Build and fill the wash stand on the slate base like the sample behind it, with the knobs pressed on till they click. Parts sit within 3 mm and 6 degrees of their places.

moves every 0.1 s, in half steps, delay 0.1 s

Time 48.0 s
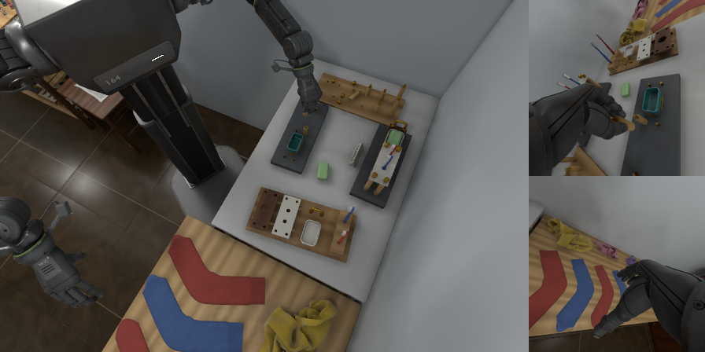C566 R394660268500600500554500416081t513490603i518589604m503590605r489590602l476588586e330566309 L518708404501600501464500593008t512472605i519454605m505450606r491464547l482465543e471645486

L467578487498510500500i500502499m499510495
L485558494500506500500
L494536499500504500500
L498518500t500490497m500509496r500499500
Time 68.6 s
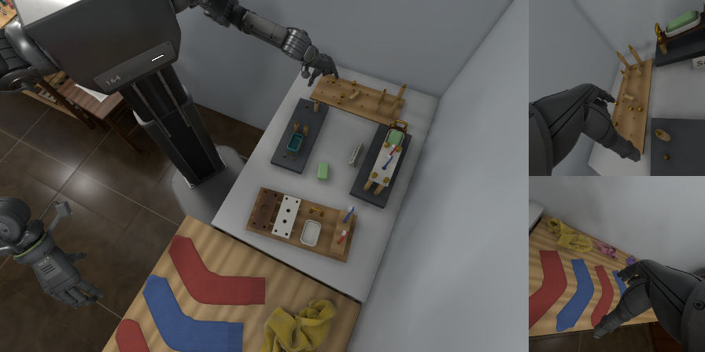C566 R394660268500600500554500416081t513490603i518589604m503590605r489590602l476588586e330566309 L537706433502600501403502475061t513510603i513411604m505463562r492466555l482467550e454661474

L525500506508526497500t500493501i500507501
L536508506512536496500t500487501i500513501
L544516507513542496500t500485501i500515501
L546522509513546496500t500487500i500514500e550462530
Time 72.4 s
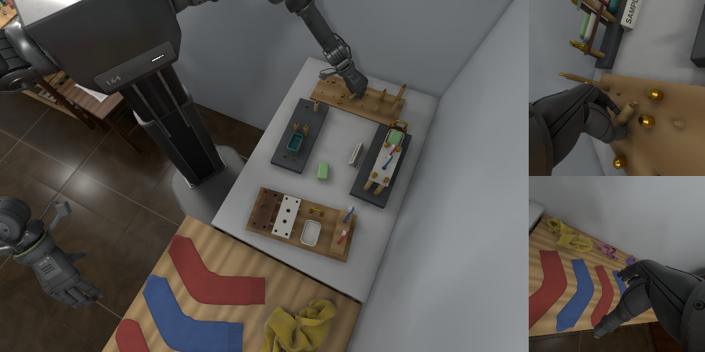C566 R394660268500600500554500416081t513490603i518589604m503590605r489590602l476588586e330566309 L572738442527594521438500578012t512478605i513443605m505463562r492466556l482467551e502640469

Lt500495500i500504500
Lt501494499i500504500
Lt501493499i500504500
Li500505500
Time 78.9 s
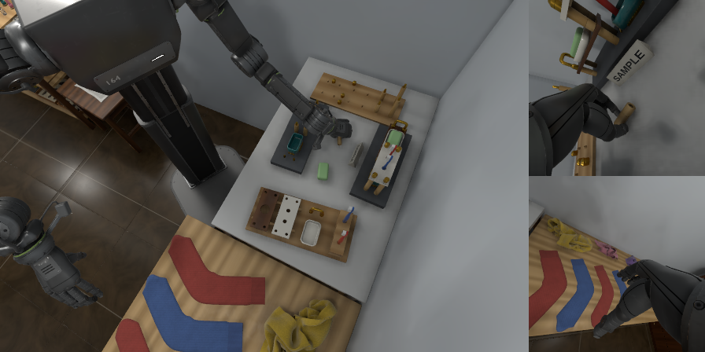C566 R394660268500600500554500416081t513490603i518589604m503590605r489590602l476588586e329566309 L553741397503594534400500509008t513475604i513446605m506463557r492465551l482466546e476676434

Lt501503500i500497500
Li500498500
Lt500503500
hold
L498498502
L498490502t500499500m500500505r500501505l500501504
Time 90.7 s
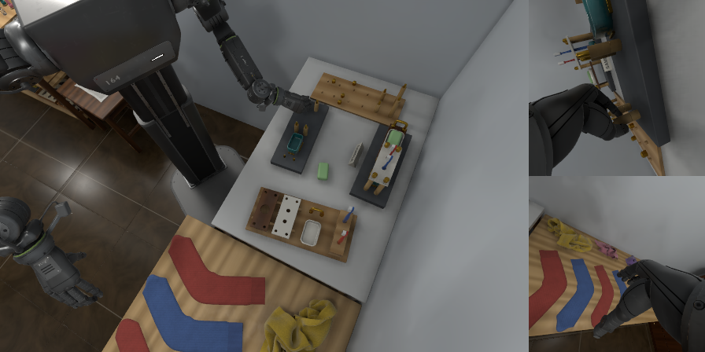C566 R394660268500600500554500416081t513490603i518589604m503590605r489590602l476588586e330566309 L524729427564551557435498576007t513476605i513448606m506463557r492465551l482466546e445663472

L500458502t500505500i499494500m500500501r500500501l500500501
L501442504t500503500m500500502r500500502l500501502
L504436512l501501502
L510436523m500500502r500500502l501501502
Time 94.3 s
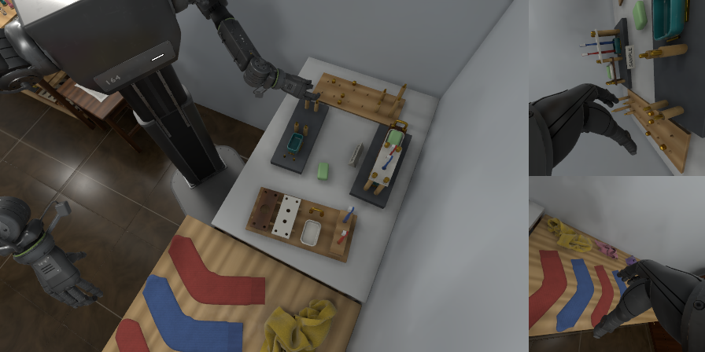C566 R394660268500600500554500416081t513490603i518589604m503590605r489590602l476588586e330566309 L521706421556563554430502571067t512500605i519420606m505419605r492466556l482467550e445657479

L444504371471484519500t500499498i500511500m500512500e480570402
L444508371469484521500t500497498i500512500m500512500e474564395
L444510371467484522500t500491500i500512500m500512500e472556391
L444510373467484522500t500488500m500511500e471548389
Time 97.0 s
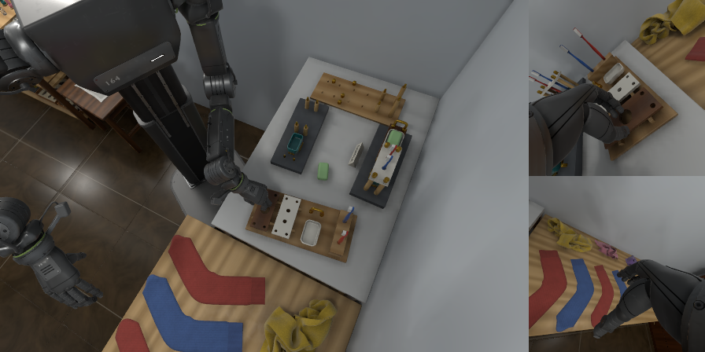C566 R394660268500600500554500416081t513490603i518589604m503590605r489590602l476588586e329566309 L479727327500600500406500533023t513478604i520443605m505443605r492466556l482467550e453679412

hold
L500500502
hold
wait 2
L499508504500500502500
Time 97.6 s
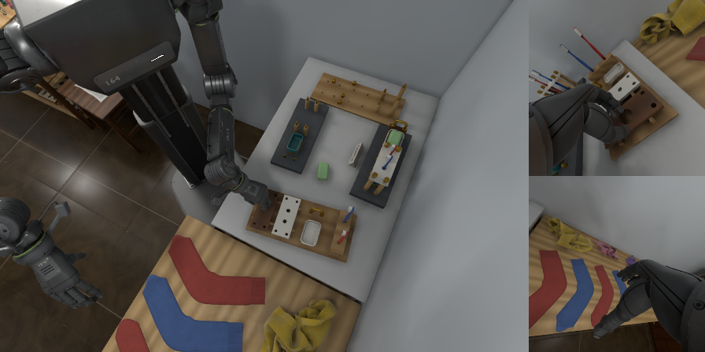C566 R394660268500600500554500416081t513490603i518589604m503590605r489590602l476588586e329566309 L479727328500600500406500533023t513478604i520443605m505443605r492466556l482467550e453679412

L499518504
L499530504
L500538502
L500538502
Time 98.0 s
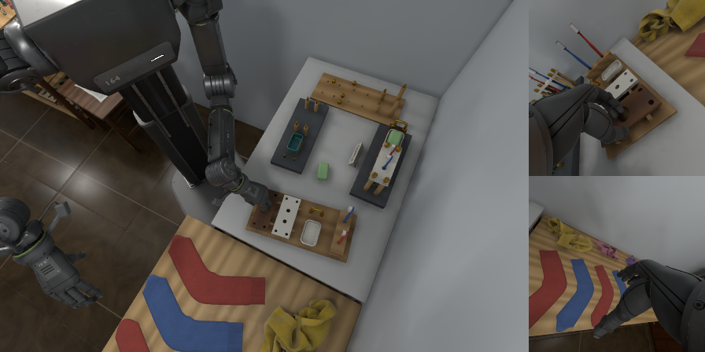C566 R394660268500600500554500416081t513490603i518589604m503590605r489590602l476588586e329566309 L479731328500600500406500533023t513478604i520443605m505443605r492466556l482467550e453679412

L500534502
hold
L501510504
hold
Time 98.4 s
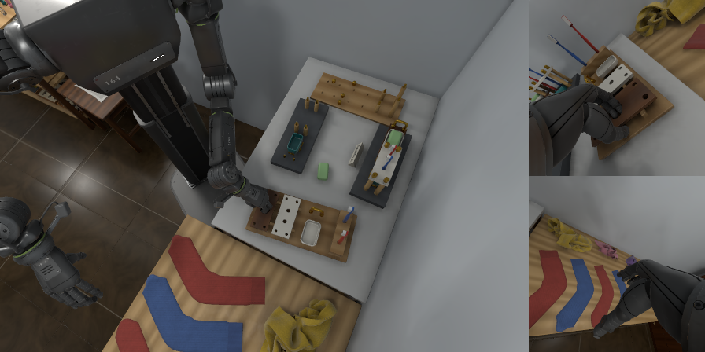C566 R394660268500600500554500416081t513490603i518589604m503590605r489590602l476588586e329566309 L479735328500600500406500533023t513478604i520443605m505443605r492466556l482467550e453679411

L501500504t500497500i500503500m500503500
Lt500495500i500505500m500505500
Li500505500m500505500
Lt500496500i500505500m500505500
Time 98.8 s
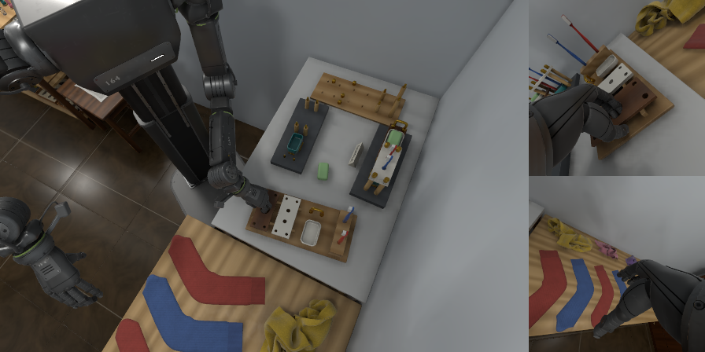C566 R394660268500600500554500416081t513490603i518589604m503590605r489590602l476588586e329566309 L479736328499600500406500533016t513475604i520447605m505447605r492466556l482467550e453679412

Lt500496500i500505500m500505500
Lt500496500i500506500m500505500
Lt500498499i500502499m500501499
Lt501493497i499503498m500502498r500500499
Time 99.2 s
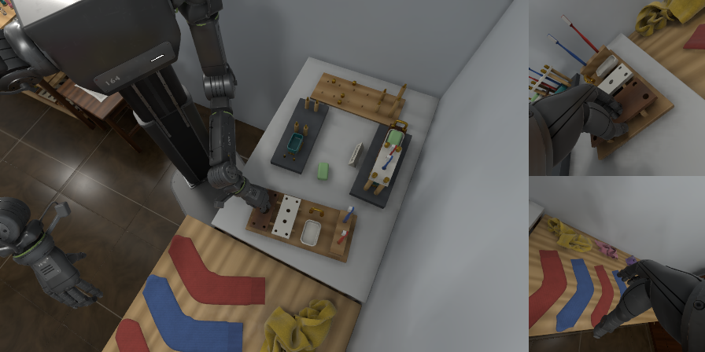C566 R394660268500600500554500416081t513490603i518589604m503590605r489590602l476588586e329566309 L479736328499600500406500533010t513474605i520451606m505451606r492466556l482467550e453679411

Lt501488496i499504498m500504498r500500497l500500498
Lt501487496i499505498m500505498l501500498
Lt501489497l501500498
Li499506498r500500498l501500498
Lr500500498
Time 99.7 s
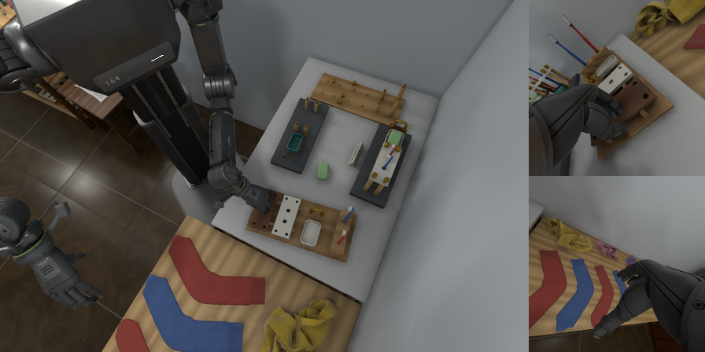C566 R394660268500600500554500416081t513490603i518589604m503590605r489590602l476588586e329566309 L479736328499600500406500533009t513472604i520451605m506450605r492466553l483467547e453679412

Lr500500498l500500498
hold
Lm499506497r500500498l500500498
hold
L500494502
L500484502m500505498r500499498l500499499
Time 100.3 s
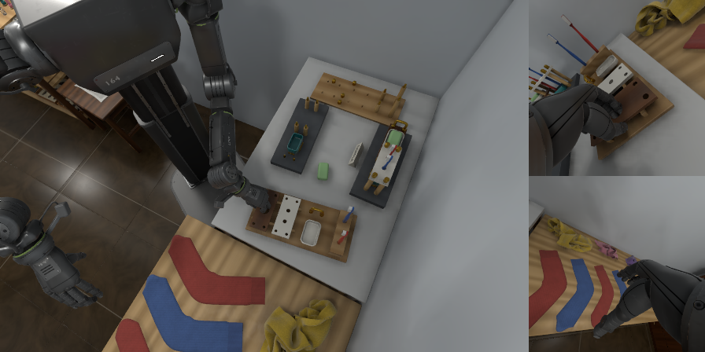C566 R394660268500600500554500416081t513490603i518589604m503590605r489590602l476588586e329566309 L479736328499600500406500533009t513472604i520451605m505451605r492466550l482467544e453679412

L504468510
L510454521
L520446545500502500500
L533444574
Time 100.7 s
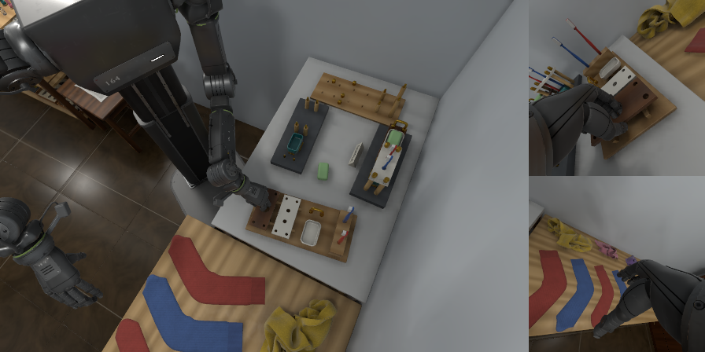C566 R394660268500600500554500416081t513490603i518589604m503590605r489590602l476588586e329566309 L479731329499600500406499533009t513472604i520451605m506451605r492465548l482466543e453679413

L545446598r499499499l500499499
L552452615500502500500
L555458625
L556464629502504500500e515484617
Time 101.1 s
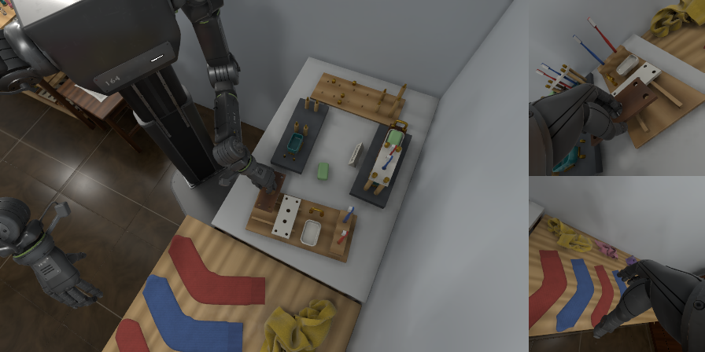C566 R394660268500600500554500416081t513490603i518589604m503590605r489590602l476588586e329566309 L486722343499600500406499534009t513472604i520451605m506451605r491464547l482465543e455680427

L556468629e499476614
L558470630502504500500e479472607
L558474630e484462608
L558478632500502498500e498452612
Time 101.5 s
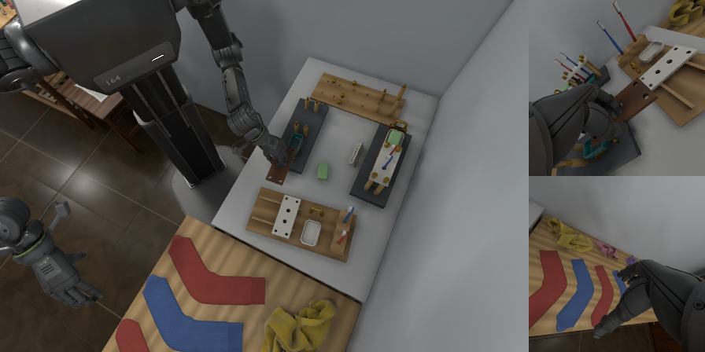C566 R394660268500600500554500416081t513490603i518589604m503590605r489590602l476588586e330566309 L495717364499600500407499536009t513472604i520451605m506451605r491464547l482465542e456677447

L558482632500502498500
L558484632500504498500
L558488632
L558492630
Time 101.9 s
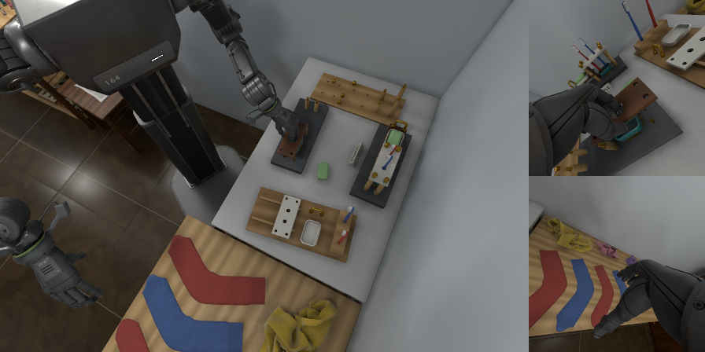C566 R394660268500600500554500416081t513490603i518589604m503590605r489590602l476588586e330566309 L505713386499600499407499537009t513472604i520451605m506451605r491464547l482465542e457667466

L555500625502502498500
L552510615
L540520593502502500500
L527530564t502489496
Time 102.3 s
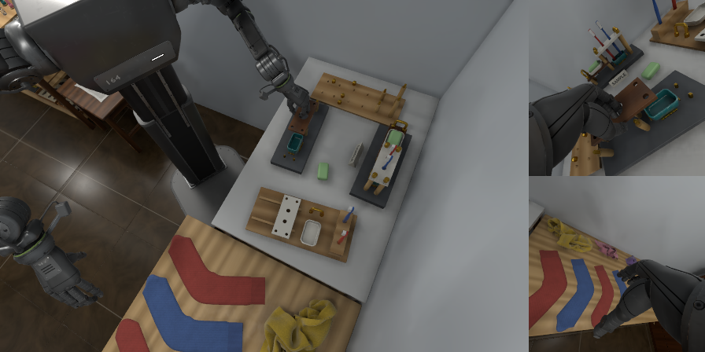C566 R394660268500600500554500416081t513490603i518589604m503590605r489590602l476588586e330566309 L515713407500600500408500539009t513472604i520451605m506451605r491464547l482465542e459653482

L514530536
L505524517
L501514506500500498500
hold
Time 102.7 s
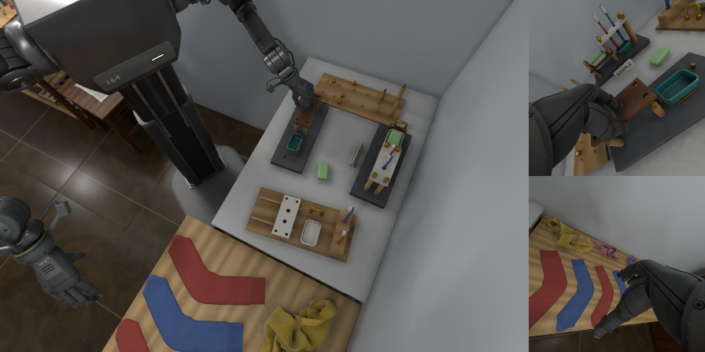C566 R394660268500600500554500416081t513490603i518589604m503590605r489590602l476588586e330566309 L518718415499600500408499540009t513472604i520451605m506451605r491464547l482465542e459649485

hold
hold
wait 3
L498500500
Le507496503
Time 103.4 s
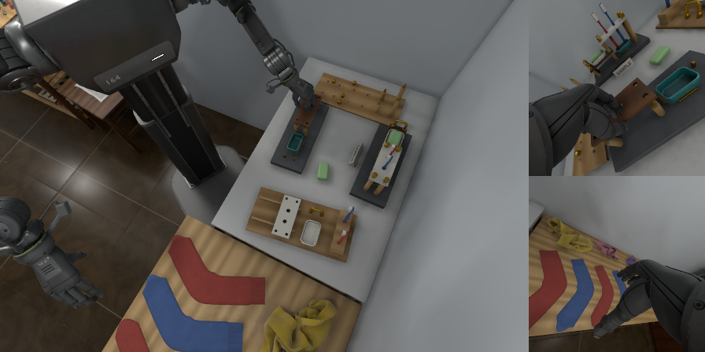C566 R394660268500600500554500416081t513490603i518589604m503590605r489590602l476588586e330566309 L518719415500600500408500540009t513472604i520451605m506451605r491464547l482465542e458650485

hold
L498500500
hold
hold
hold
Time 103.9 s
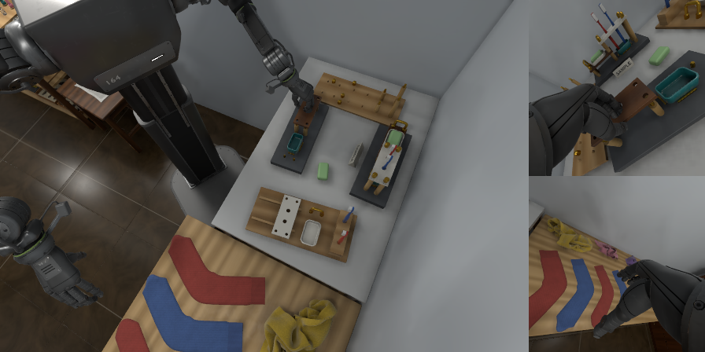C566 R394660268500600500554500416081t513490603i518589604m503590605r489590602l476588586e330566309 L518719415500600500408500540009t513472604i520451605m506451605r491464547l482465542e459650485

hold
L497500505497500494500
L495502507494500491500
L495504507496500490500
L497504505
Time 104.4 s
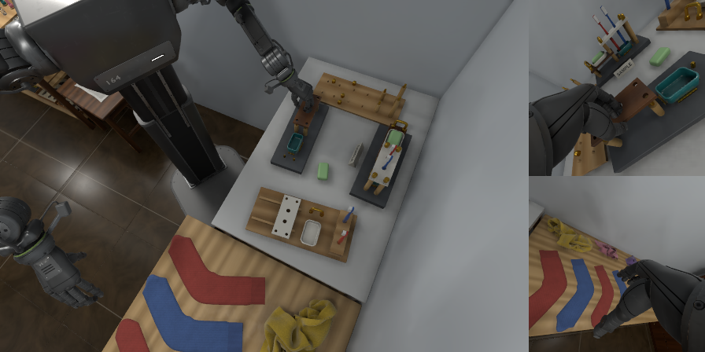C566 R395660268500600500554500416081t513490603i518589604m503590605r489590602l476588586e330566309 L518719415503600498408503540009t513472604i520451605m506451605r491464547l482465542e457650485

L498506502499500496500
L500510500
L500512500
L500512500
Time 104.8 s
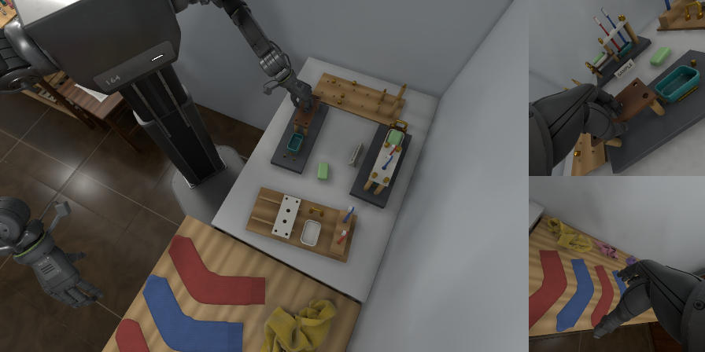C566 R394660268500600500554500416081t513490603i518589604m503590605r489590602l476588586e330566309 L518721415505600498408506540009t513472604i520451605m506451605r491464547l482465542e454651484

L498512502
L498512502
L498512502
L500510502
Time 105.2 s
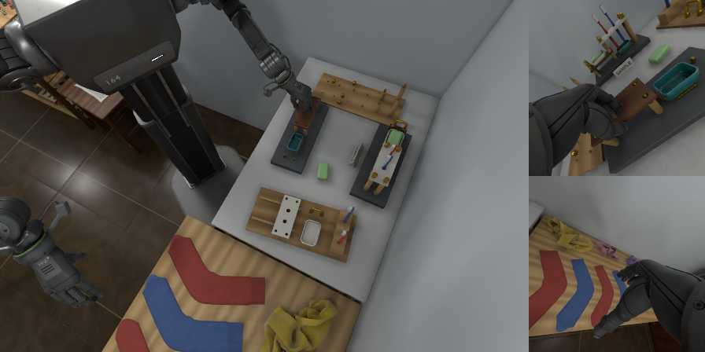C566 R394660268500600500554500416081t513490603i518589604m503590605r489590602l476588586e330566309 L518723416505600498408506540009t513472604i520451605m506451605r491464547l482465542e454652483

L500510500
L500510502
L498508502
L498504502
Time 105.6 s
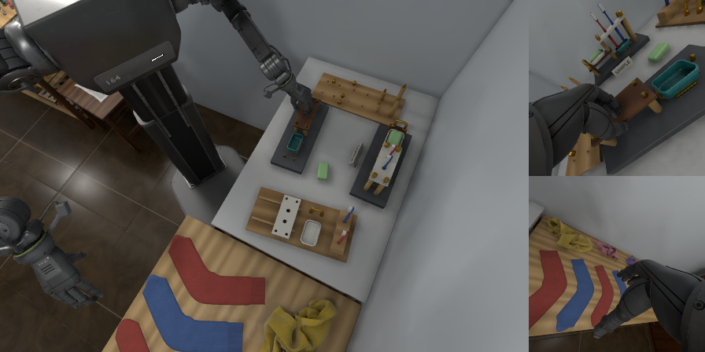C566 R394660268500600500554500416081t513490603i518589604m503590605r489590602l476588586e330566309 L518725415505600498408506540009t513472604i520451605m506451605r491464547l482465542e454653482

hold
hold
hold
hold
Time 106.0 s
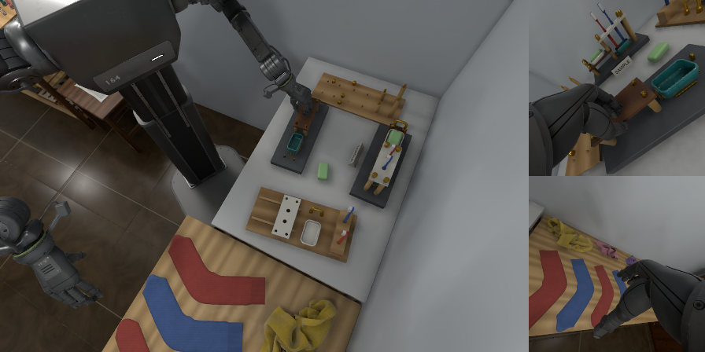C566 R394660268500600500554500416081t513490603i518589604m503590605r489590602l476588586e330566309 L518725415506600498408506540009t513472604i520451605m506451605r491464547l482465542e453653482

hold
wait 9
Lt501490497m499506497
hold
hold
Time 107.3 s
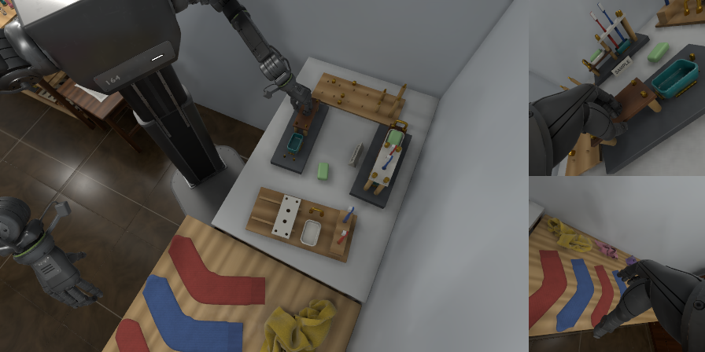C566 R394660268500600500554500416081t513490603i518589604m503590605r489590602l476588586e330566309 L518725415505600498408506540009t513472604i520451605m506451605r491464547l482465542e453653482

hold
L500500502t501494499i499504499m500503499
Lt500499500i500501500m500501500
L500498502t500501500i500499500m500499500
Lt500501500i500498500m500498500
L500490502t500502500i500498500m500498500
L498478500t500502500i500497500m500497500
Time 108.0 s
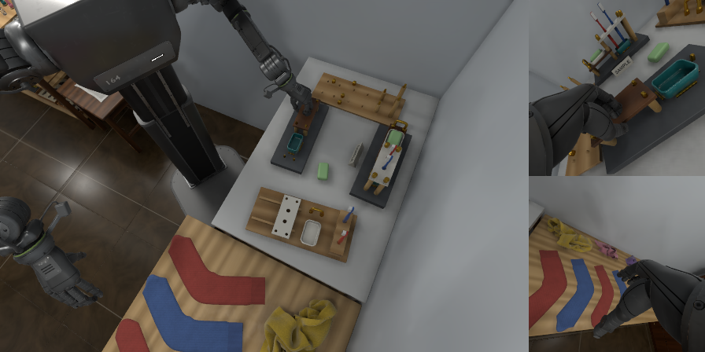C566 R394660268500600500554500416081t513490603i518589604m503590605r489590602l476588586e330566309 L518725415505600498408506540012t513474604i520449605m505449605r491464547l482465542e454653482

L500460498t500505500i500494500m500494500r500500501l500500501
L500450490t500503500r500501503l500501503
L500450465500500502500r500503504l501502505
L502458437t500502500i500498500m500498500r500501505
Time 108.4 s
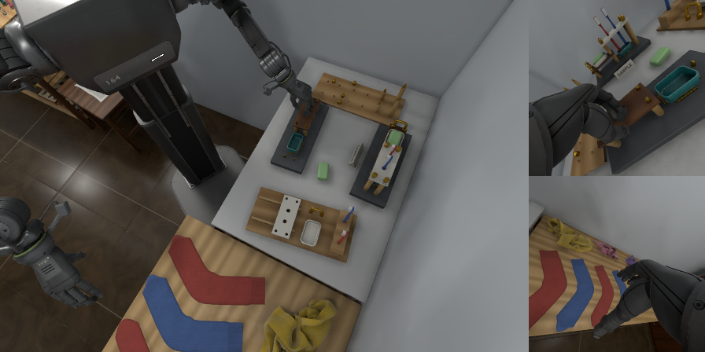C566 R394660268500600500554500416081t513490603i518589604m503590605r489590602l476588586e330566309 L518719415505600498408506540021t513478604i520444605m505444605r491465548l482466544e454651484

L502468404500498502500t500507500i500493500m500493500l500500502e538552451
L503476382t500512500i500488500m500488500r500499503l500500501e544570426
L502484368500498502500t500516500i499484500m500484500r500500502l500500501
L501490362t500514500i499487500m500487500r500500502l500500501
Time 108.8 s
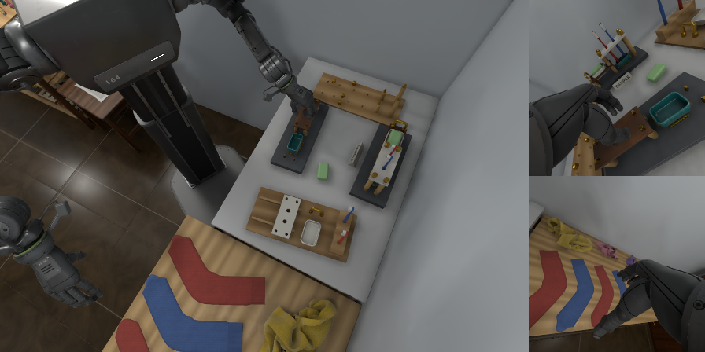C566 R394660268500600500554500416081t513490603i518589604m503590605r489590602l476588586e330566309 L518713401504600498408505539035t513484604i520436606m505436605r491466553l482467548e460658477

L501494362498498502500l500500501
L501496362498498502500l500500501
L501498362498498502500
L501502362500498502500l501500501
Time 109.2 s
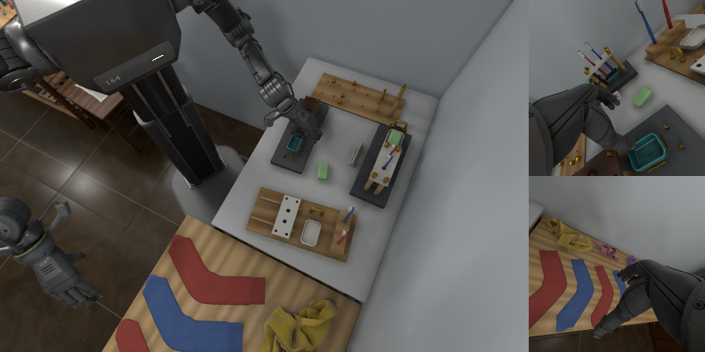C566 R394660268500600500554500416081t513490603i518589604m503590605r489590602l476588586e330566309 L518712378503600499407504537061t513498604i520424606m505424605r491466555l482467549e466671458

L501506362500498502500
L501506362500498502500e522520365
L502508364498498502500e520510367
L502510364498498502500e518500367
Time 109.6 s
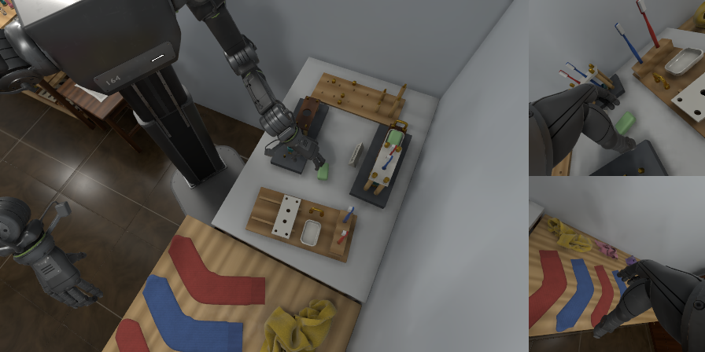C566 R394660268500600500554500416081t513490603i518589604m503590605r489590602l476588586e329566309 L519713354502600500407502536062t513498604i519424606m505424605r491466555l482467550e469678434

L502514366
L502518366498498502500
L502522366
L502526368498498502500
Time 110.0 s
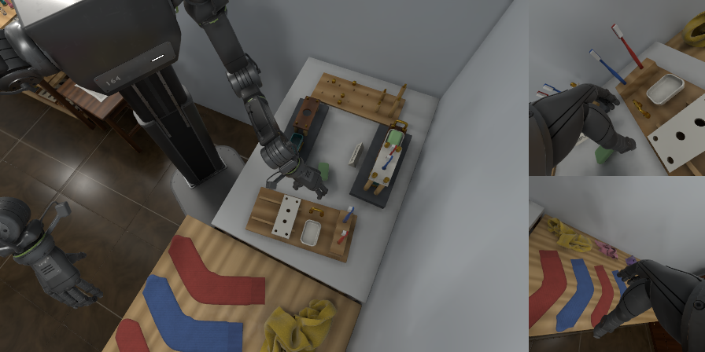C566 R394660268500600500554500416081t513490603i518589604m503590605r489590602l476588586e329566309 L519716331501600500406501535062t513498604i519424606m505424605r491466555l482467550e472677411

L502532378498498500500
L501538394498498500500
L500540425498498500500
L499538456
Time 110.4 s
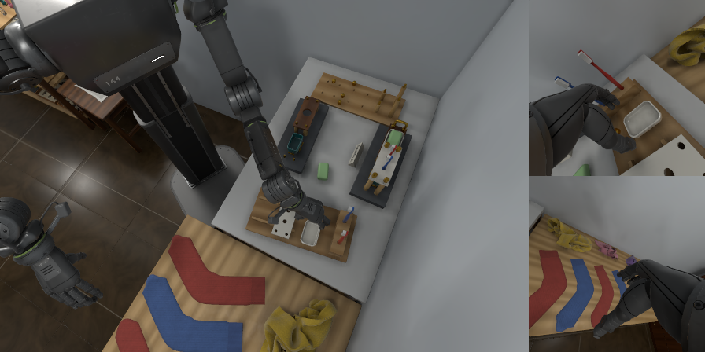C566 R394660268500600500554500416081t513490603i518589604m503590605r489590602l476588586e329566309 L519721309500600500406500534062t513498604i519424606m505424605r491466555l482467550e473669390

L499530482
L500520498
L500510502
L501506504
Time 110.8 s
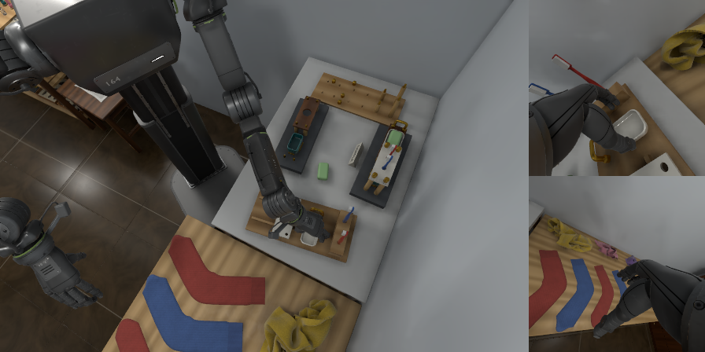C566 R394660268500600500554500416081t513490603i518589604m503590605r489590602l476588586e329566309 L519726303500600499406500533062t513498604i519424606m505424605r491466555l482467550e474664382

hold
hold
hold
hold
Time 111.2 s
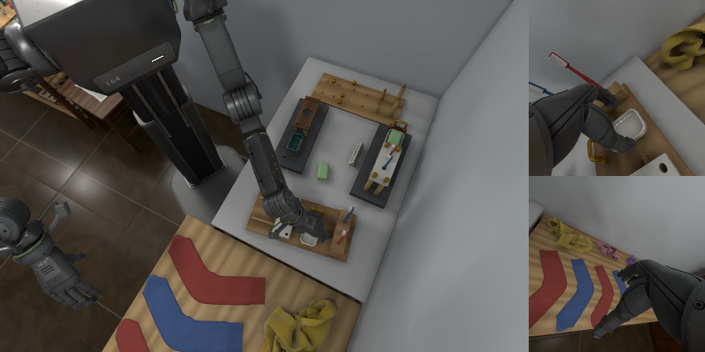C566 R394660268500600500554500416081t513490603i518589604m503590605r489590602l476588586e329566309 L519727303500600499406500533062t513498604i519424606m505424605r491466555l482467550e474664381

hold
hold
L501498506
hold
L501498506
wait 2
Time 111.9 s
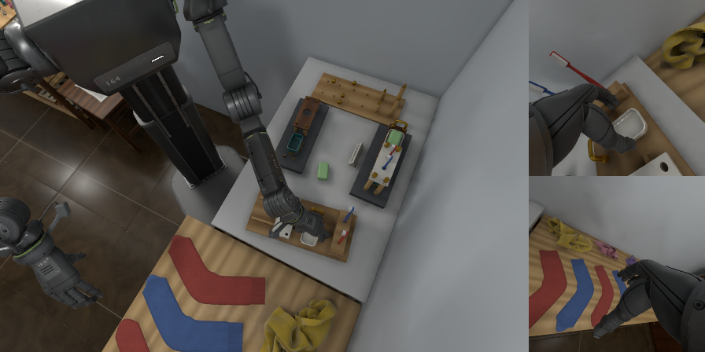C566 R394660268500600500554500416081t513490603i518589604m503590605r489590602l476588586e329566309 L519727303500600499406500533062t513498604i519424606m505424605r491466555l482467550e474664382

hold
L501506504
L501516504500500498500
L501530504e510486486
L500538502e515480479
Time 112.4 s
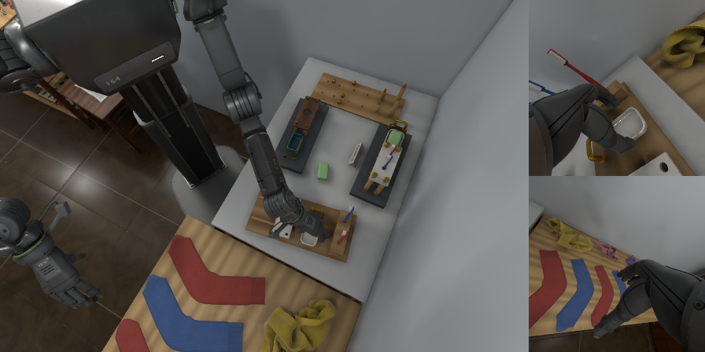C566 R394660268500600500554500416081t513490603i518589604m503590605r489590602l476588586e329566309 L519729303500600499406501533062t513498604i519424606m505424605r491466555l482467550e474664382

L501538504e516476475
L503530504e512476476
L503518504
L503508504
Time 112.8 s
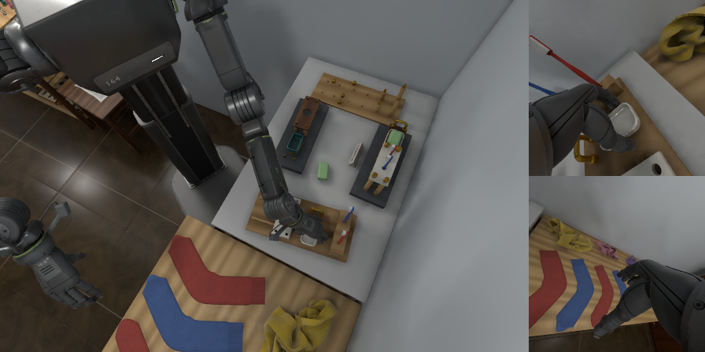C566 R394660268500600500554500416081t513490603i518589604m503590605r489590602l476588586e329566309 L519735303501600499406501533062t513498604i519424606m505424605r491466555l482467550e476661379

hold
Lt500496500i500501500m500503500
L499498504t500494500i500503500m500505500
Lt500494500m500505500
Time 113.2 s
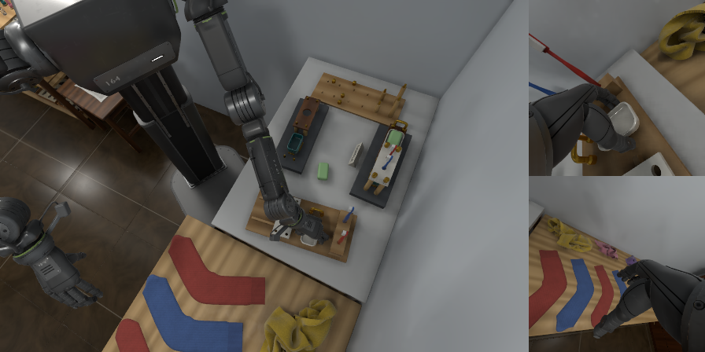C566 R394660268500600500554500416081t513490603i518589604m503590605r489590602l476588586e329566309 L520736303501600499406501533059t513496604i519424606m505425605r491466555l482467550e476660377

Lt500495500i500504500m500505500
Lt500495500i500504500m500505500
Lt500495500m500501500
Lt500501500i500504500
Lt500499500i500499500m500501500
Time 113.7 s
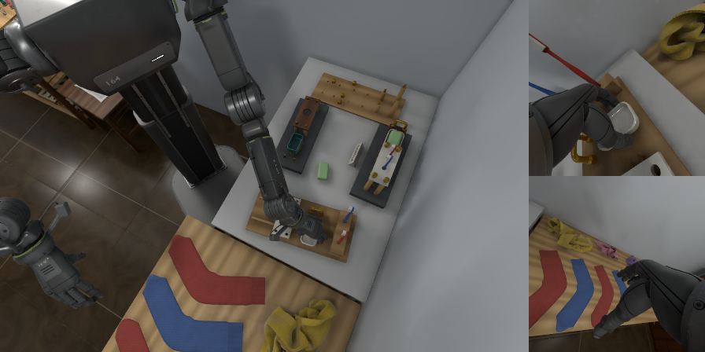C566 R394660268500600500554500416081t513490603i518589604m503590605r489590602l476588586e329566309 L520736303501600499406501533050t513491604i519429606m505429605r491466555l482467550e476660377

Lt500494500i500501500m500504500
Lt500488499i500503500m500506499r500500497l500500498
Lt500486499i500505500m500506499
Lt500488499i500505500m500507499l501500498
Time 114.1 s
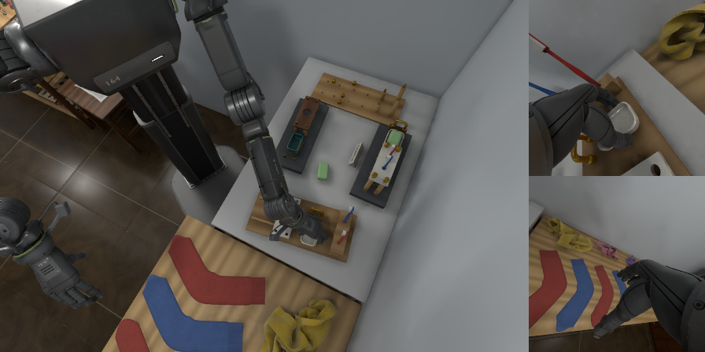C566 R394660268500600500554500416081t513490603i518589604m503590605r489590602l476588586e329566309 L519736303501600499406501533049t513491604i520429606m505430606r491466555l482467549e476660377

Lt500488499i500506500r500500498l501500498
Lr500500498
Lr500500498l500500498
hold
Lt501487499r500500498l500500498
L501496504
L501490504
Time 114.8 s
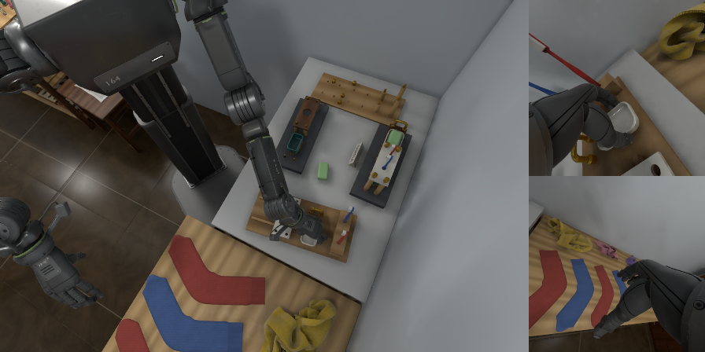C566 R394660268500600500554500416081t513490603i518589604m503590605r489590602l476588586e329566309 L519736303501600499406501533048t513490605i520430606m506430605r492466550l482467545e476660377

L501482504r500499498l500499499
L501474504
L500458510
L499436520500502500500
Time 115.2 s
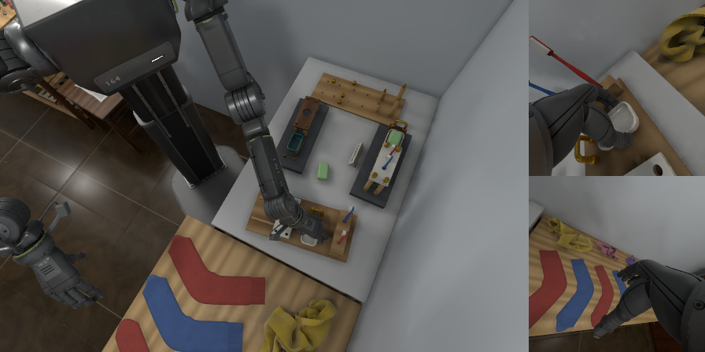C566 R394660268500600500554500416081t513490603i518589604m503590605r489590602l476588586e329566309 L520734303501600499406501533048t513490605i520430606m506430606r492465548l482466544e476661379

L501418542
L502410573
L501416601500502500500
L502428621
